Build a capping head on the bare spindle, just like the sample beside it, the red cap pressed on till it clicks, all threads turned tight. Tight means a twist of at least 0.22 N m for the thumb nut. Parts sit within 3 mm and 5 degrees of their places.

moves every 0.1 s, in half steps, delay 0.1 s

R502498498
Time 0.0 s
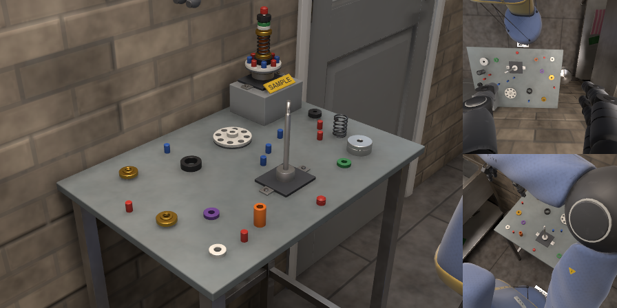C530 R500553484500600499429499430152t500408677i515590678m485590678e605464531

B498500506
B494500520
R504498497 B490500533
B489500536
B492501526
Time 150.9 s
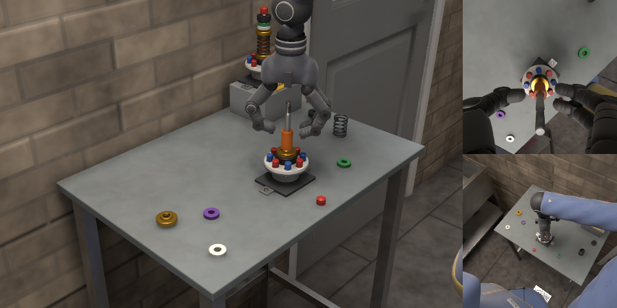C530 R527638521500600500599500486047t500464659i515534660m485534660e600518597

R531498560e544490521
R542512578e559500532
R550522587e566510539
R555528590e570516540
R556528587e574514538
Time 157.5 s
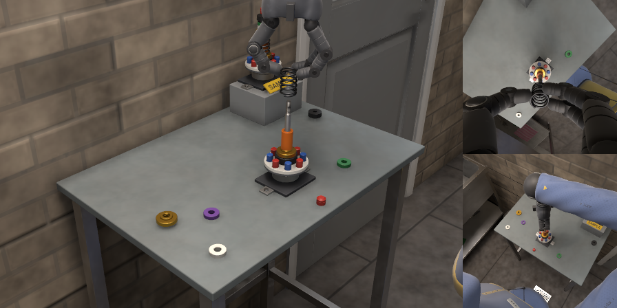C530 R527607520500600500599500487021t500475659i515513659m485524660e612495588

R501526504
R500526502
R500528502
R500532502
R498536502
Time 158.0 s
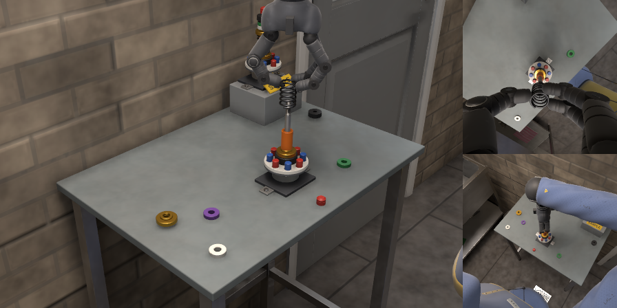C530 R527614520500600500599500487021t500475659i515513659m485524660e610499589

R498542502
R500550502
R500554502
R500558502
R500560502
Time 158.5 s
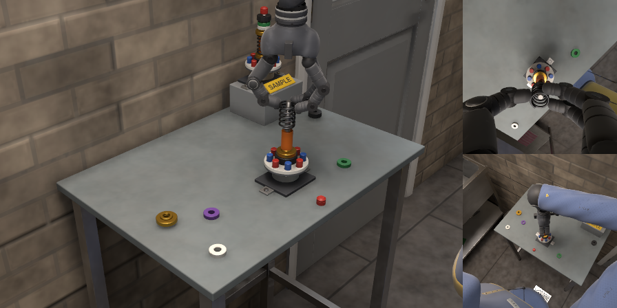C530 R527626520500600500599500486021t500475659i515513659m485525660e605506592

R500556502
R500552500
R500540500
R500530502
R500518502
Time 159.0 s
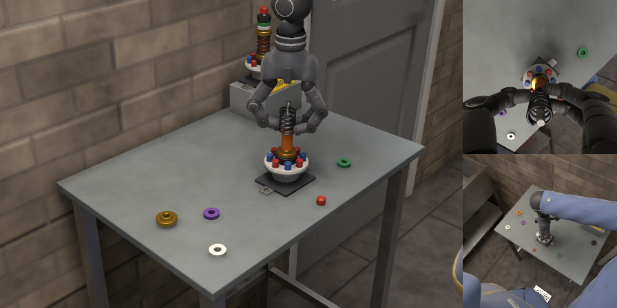C530 R527638520500600500599500486021t500475658i515513659m485524660e600513594

hold
hold
R498502502
hold
hold
R500504502
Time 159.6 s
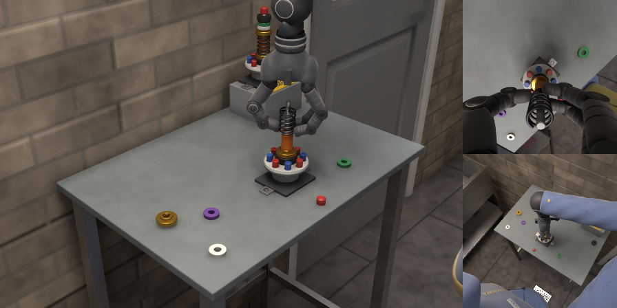C530 R527638520500600500599500486021t500475658i515512658m485524660e600514595

R500502502
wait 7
Rm500496499
R498506502t500502500i500499500m500498500
R498510502t500499500i500501500m500501500
R498510502t500498500i500502500m500502500
R498510502t500496500i500504501m500503500
Rt500496500i500506502m500504500
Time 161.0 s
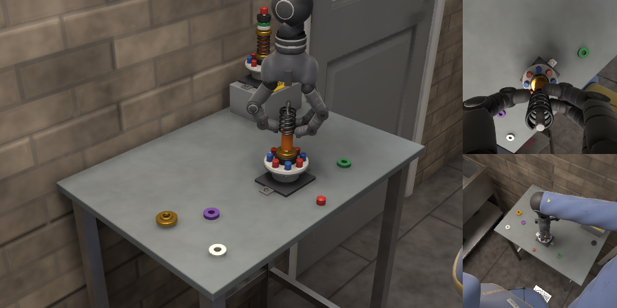C530 R527639520500600500599500486024t500473659i515512657m485526661e599514595

Rt500488502i500522503m500511503
Rt500490503i500527504m500509502
Rt500494501i500528504m500505499
Rt500500498i500510501
Rt500501498i500499500
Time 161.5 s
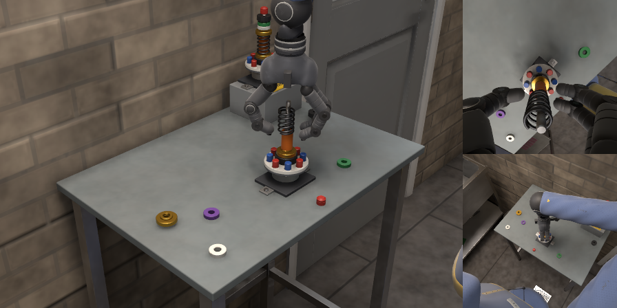C530 R527639520500600500599500487052t500462660i515539660m485535662e599515595

Rt500501499
R498500502i500496500
R498484502
R500462502
R496436501
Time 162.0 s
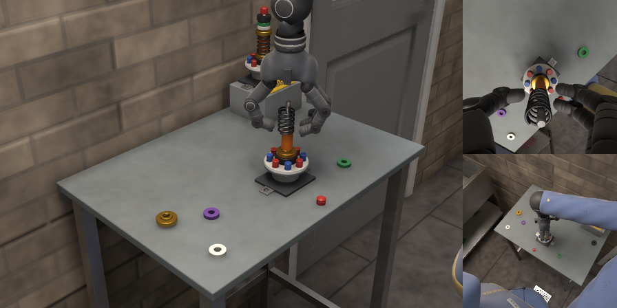C530 R527637520500600500599500486049t500464659i515535660m485535660e600514595

R492418499e517444469
R481422493
R469438485
R451472478500504498500
R438502470500506498500
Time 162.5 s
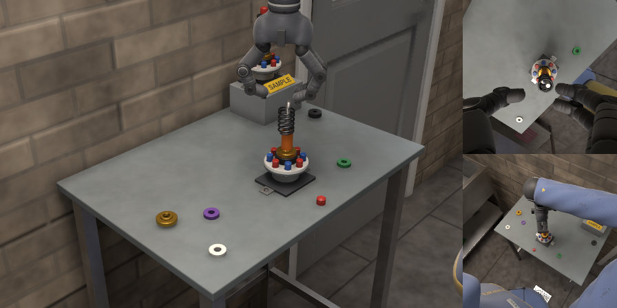C530 R522617517500600500599500486049t500464659i515535660m485535660e604503589

R426528462500506500500e419508443
R421542457500508502500e412516439
R418552452500510502500e408528437
R420556449500512502500e407534435
R420556447500512502500e408538431
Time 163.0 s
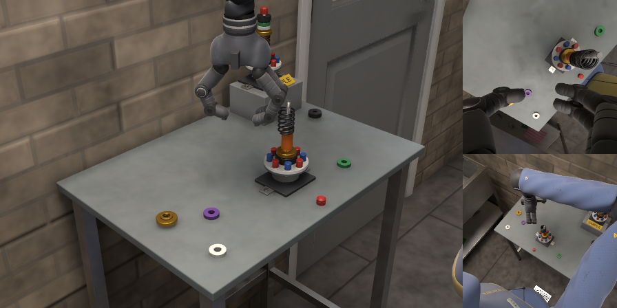C530 R501626505501600500598499478049t500464659i515535660m485535660e584508577

R421554447500510502500e414538430
R421556445500510502500e418542427
R423558447498510502500e422544427
R426564448498510502500
R430568451500508502500
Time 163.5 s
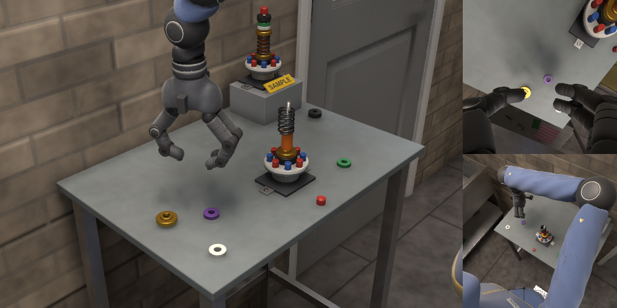C530 R480641490502600500595498469049t500464659i515535660m485535660e562519560

R440572458500506502500
R454572470501504504500
R473560485
R489542496
R498524500
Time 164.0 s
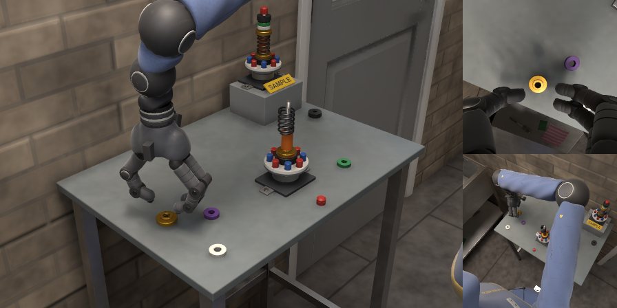C530 R467657481501600501594499465049t500464659i515535660m485535660e548533547

R500512502
hold
hold
hold
R499518508t500505500i500495500m500495500
R499534514
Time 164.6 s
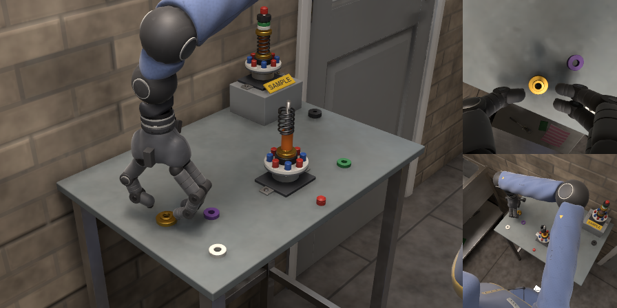C530 R467659481500600501594500465049t500464659i515535660m485535660e548535547

R498538513i500495500m500495500
R497532507t500506500i500495500m500495500
R500520502i500495500m500495500
Ri500495500m500495500
Rt500498500i500500501m500499500
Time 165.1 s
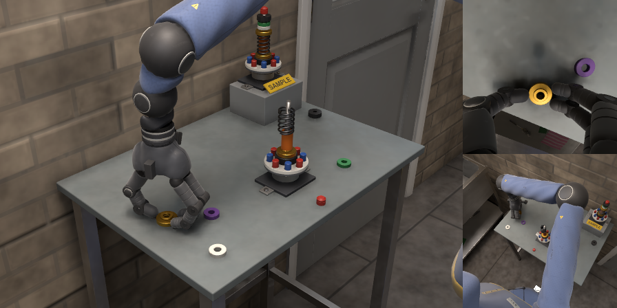C530 R467667482500600501594500465034t500471659i515528660m485528660e546540548

Rt500500499i500499499m500499499
Rt500502498i500498498m500498498
R498504502t500504498i500497498m500497498
hold
Rt500504499i500497500m500497500
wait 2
Rt500504499i500496499m500496499
hold
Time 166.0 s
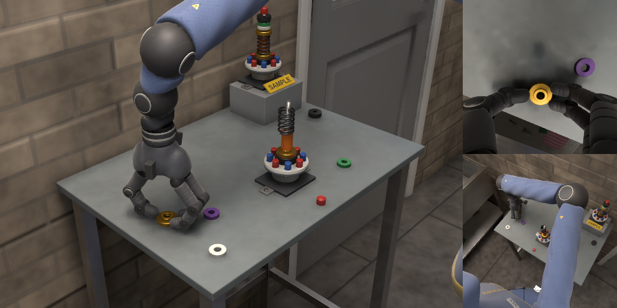C530 R467667482500600501594500465032t500472658i515526660m485526660e546540548

hold
R501486504
R505464505e506470489
R519444513e518454501
R535430524t500505498i500495498m500496498e529448515
R553430533e540446531
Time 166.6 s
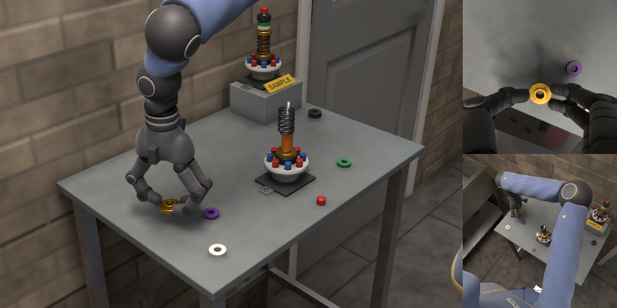C530 R470658484500600501594500465032t500472659i515526660m485525660e549534550

R562432540e548446540
R569438545e550450542
R571440546e554452543
R572442548e558452542
R574444550e560454540
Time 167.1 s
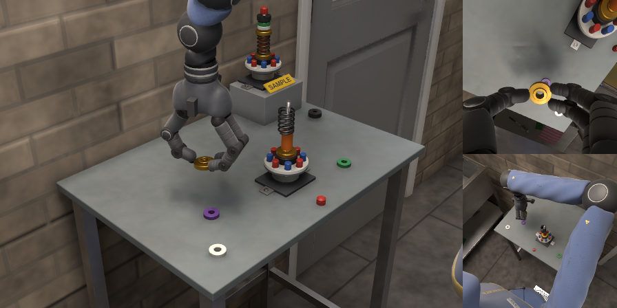C530 R487640494499600500594501465032t500471659i515526660m485525660e564521564

R572444550e562456540
R572446550e564458539
R572448552e567460537
R575450554e571462536
R575450554e573462534
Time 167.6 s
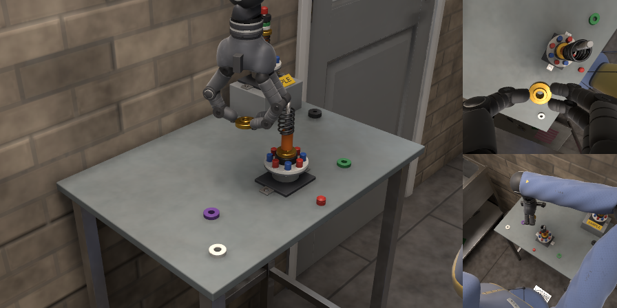C530 R507625507499600500594501465032t500471659i515526660m485525660e584510579

R573454554e573466532
R563464548e563472525
R552474542e556462508
R535490528e539458493
R522502519500502498500e522468486
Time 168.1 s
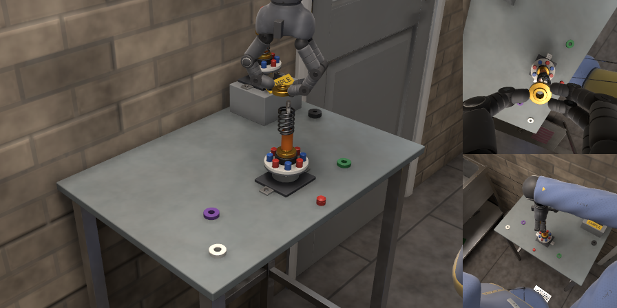C530 R525614519499600500594501465031t500471659i515526660m485525660e605502589

R510506510e506482487
R503504508500500498500e496488489
Re492492489
R498502502
R498504502
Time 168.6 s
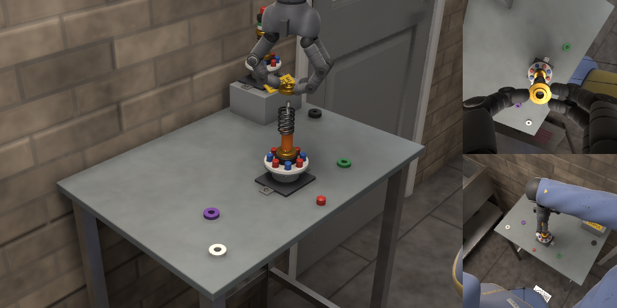C530 R527615520500600500593500465031t500471659i515526660m485525660e609498589

R500512502
R502522502
R500526502
R498524502
R498526502
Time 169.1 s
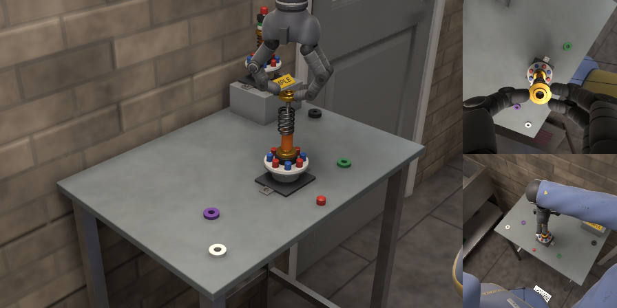C530 R527619520500600500593500464031t500471659i515526660m485525660e608500589

R500530502
R500542502
R501552504
R501558504
R498552502
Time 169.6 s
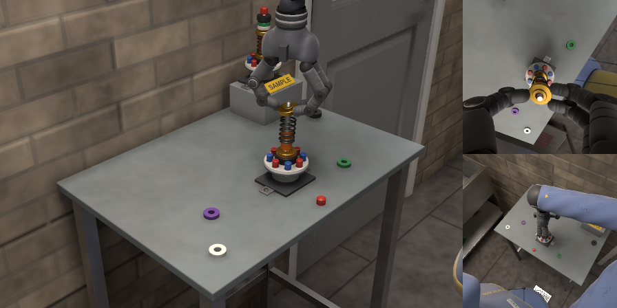C530 R527628520500600500593500464030t500472658i515525659m485524659e604505591

R502536502
R502528502
R502526502
hold
hold
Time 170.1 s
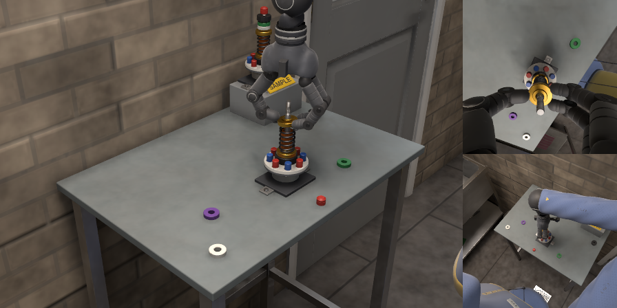C530 R527635520500600500593500464031t500472657i515526660m485525659e601510593

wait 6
R500502502
hold
hold
hold
R501504504500500500500i500496499m500497499
Rt500502500i500498500m500499500
Rt500499500i500501500m500501500
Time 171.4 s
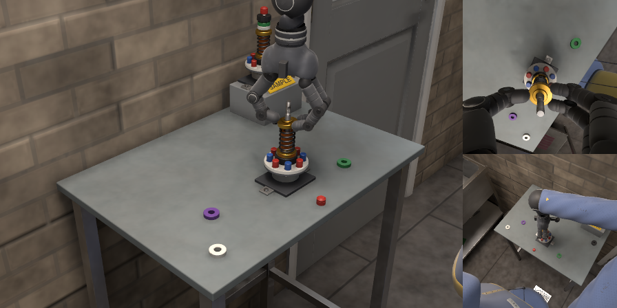C530 R527635520500600500594501465031t500472657i515526660m485525659e601511593

Rt500498500i500502500m500502500
Rt500497500i500503500m500503500
R498502502t500495500i500506500m500507500
Rt500496501
hold
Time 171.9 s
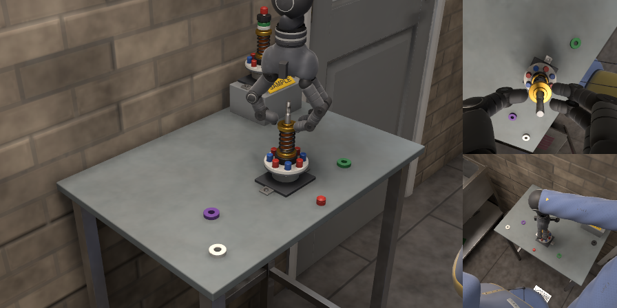C530 R527635520500600500594500465039t500468657i515530660m485529660e601511593

hold
hold
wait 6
R500490502t500498501
R497480496t500500501i500498499m500499500
R490486477498500500500t500501500i500499500
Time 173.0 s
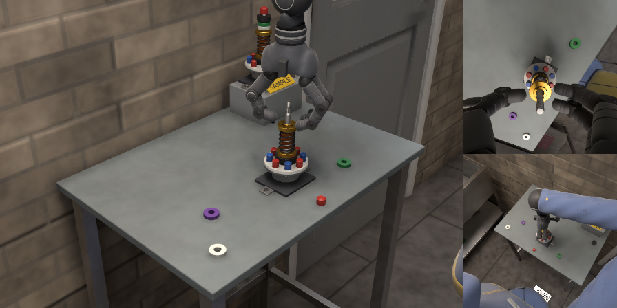C530 R527633520500600500593500464045t500465659i515532660m485532660e601510593

R482500456t500501500i500499500
R474518436t500502499i500498500m500498500
R470532420i500499500m500499500e418504437
R466540413e410510429
R464542413e410518429
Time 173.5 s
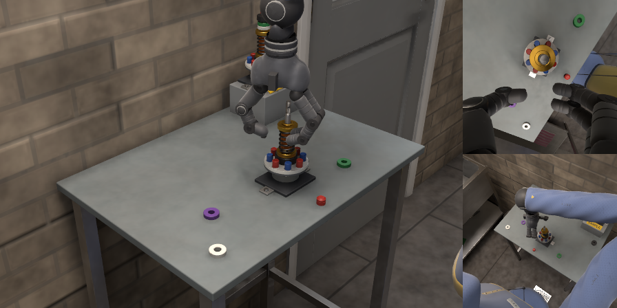C530 R520636503500600500593500464041t500467658i515530660m485531660e590510584

R460542414e412524426
R456542414e415526422
R453542417e416530417
R447540420e422530416
R441540421e426530414
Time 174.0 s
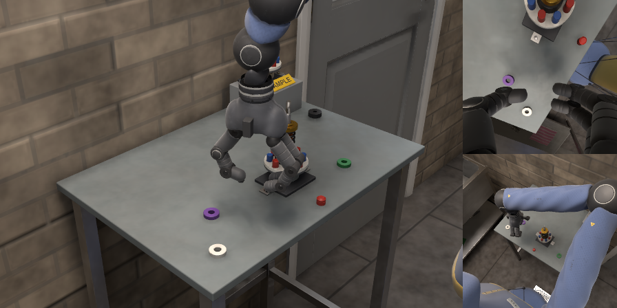C530 R509646479501600500593499464041t500467658i515530660m485531660e568517566

R440540423e429532411
R443540433e437532418
R453540443e449530428
R469534465
R485526482
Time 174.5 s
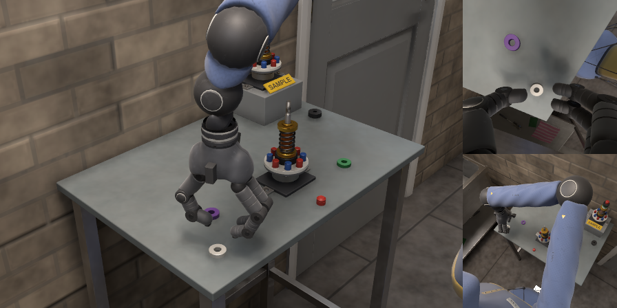C530 R494657460501600500593499464041t500467658i515530660m485531660e551526547

R493516495
hold
hold
R498502502
hold
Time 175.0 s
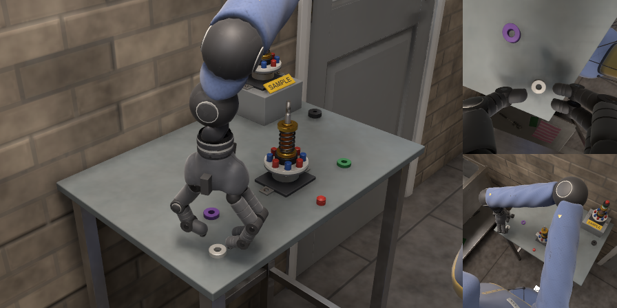C530 R493659459500600500593500464041t500467658i515530660m485531660e549529544

hold
hold
R501502504
hold
R501500504
R501500504
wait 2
R499518504t500504500i500496500m500496500
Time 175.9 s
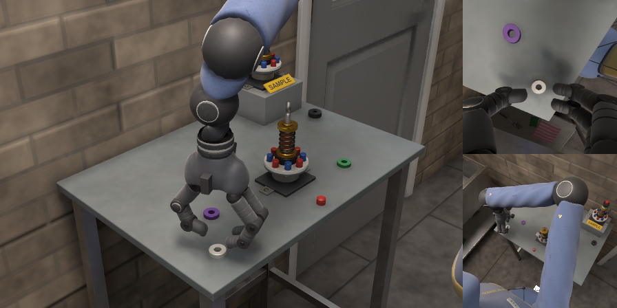C530 R493659459500600500593500464041t500467658i515530660m485531660e549529545

R499534506t500505500i500495500
R499540504t500505500m500496500
R499534504t500504500i500495500m500496500
R500522502i500495500m500496500
Rt500502500i500495500m500496500
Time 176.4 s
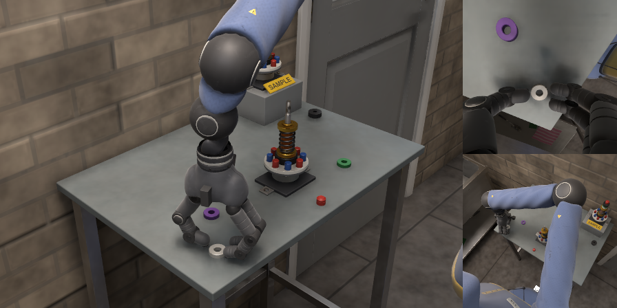C530 R493666459500600500593500464031t500472658i515526660m485526659e547533545

Rt500503500i500495500m500496500
Rt500503500i500495500m500496501
Rt500504500i500495500m500496501
Rt500504500i500495500m500496500
Rt500499500i500499500m500499500
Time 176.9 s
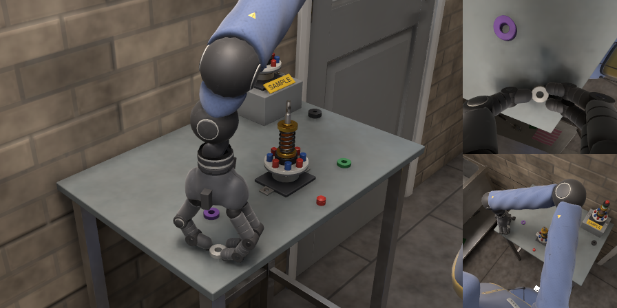C530 R493667459500600500593500464021t500476659i515519660m485521660e547534545

Rt500501499i500498499m500498499
Rt500503498i500497498m500497498
Rt500505498i500497498m500496498
hold
Rt500506498i500495498m500495498
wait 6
R500484502
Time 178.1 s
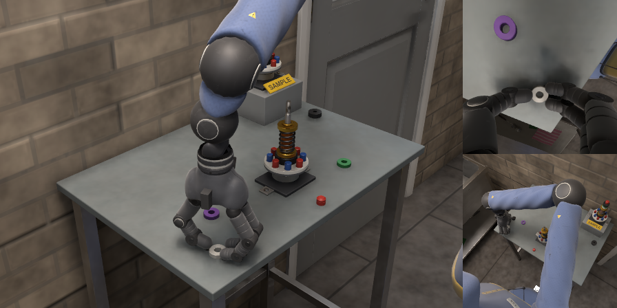C530 R493667459500600500593500464020t500476659i515518661m485520661e547534545

R501464506
R510444523
R521436541e532448519
R531432560
R539436568
